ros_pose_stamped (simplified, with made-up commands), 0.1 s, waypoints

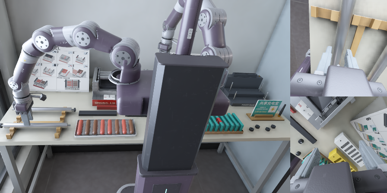R 475 -74 1100, 1 0 -100, 87 -50 1, 94. L 162 654 879, -1 0 -100, 100 1 -1, 33. Base. Camera -726 242 1610, 83 -16 -53, -12 -99 10
right_pose: {position: {x: 0.4747, y: -0.0743, z: 1.0998}, orientation: {x: 0.866, y: 0.501, z: 0.003, w: 0.003}}
right_gripper: {position: 0.0940}
left_pose: {position: {x: 0.1622, y: 0.6537, z: 0.8792}, orientation: {x: -0.705, y: -0.710, z: 0.002, w: 0.002}}
left_gripper: {position: 0.0332}
base: {forward: 0.0000, left: 0.0000, turn_left: 0.000}

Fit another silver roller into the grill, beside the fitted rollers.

right_pose: {position: {x: 0.4748, y: -0.0749, z: 1.0997}, orientation: {x: 0.866, y: 0.501, z: 0.004, w: 0.002}}
left_pose: {position: {x: 0.1620, y: 0.6533, z: 0.8533}, orientation: {x: -0.705, y: -0.709, z: 0.001, w: -0.002}}
base: {forward: 0.0006, left: -0.0002, turn_left: -0.001}
